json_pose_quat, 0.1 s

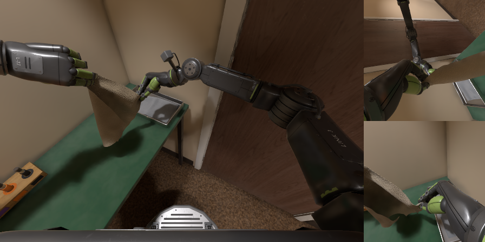R 509 155 175, -45 64 -62, 82 57 -1, 0, tips 16 40 126, 25 50 126, 6 51 126, -10 43 56, -22 42 51. L 419 245 322, 74 -18 -64, 23 97 0, 0, tips 15 -41 124, 25 -50 126, 6 -52 125, -10 -43 56, -22 -42 51. Base. Head 0 52. Camera 98 2 553, 62 0 -79, 0 -100 0
{"right": {"position": [0.509, 0.155, 0.175], "rotation": [0.386, -0.422, -0.796, -0.199], "gripper": 0.000, "thumb": [0.016, 0.040, 0.126], "index": [0.025, 0.050, 0.126], "middle": [0.006, 0.051, 0.126], "ring": [-0.010, 0.043, 0.056], "little": [-0.022, 0.042, 0.051]}, "left": {"position": [0.419, 0.245, 0.322], "rotation": [0.419, 0.106, 0.901, -0.050], "gripper": 0.000, "thumb": [0.015, -0.041, 0.124], "index": [0.025, -0.050, 0.126], "middle": [0.006, -0.052, 0.125], "ring": [-0.010, -0.043, 0.056], "little": [-0.022, -0.042, 0.051]}, "base": [0.000, 0.000, 0.000], "head": [0.001, 0.906]}

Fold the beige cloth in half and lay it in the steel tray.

{"right": {"position": [0.525, 0.143, 0.193], "rotation": [0.348, -0.437, -0.809, -0.185], "thumb": [0.016, 0.057, 0.120], "index": [0.021, 0.042, 0.123], "middle": [0.006, 0.044, 0.123], "little": [-0.021, 0.041, 0.052]}, "left": {"position": [0.422, 0.245, 0.324], "rotation": [0.466, 0.102, 0.877, -0.057], "thumb": [0.016, -0.052, 0.119], "index": [0.022, -0.043, 0.123], "middle": [0.005, -0.046, 0.122]}, "head": [-0.001, 0.905]}
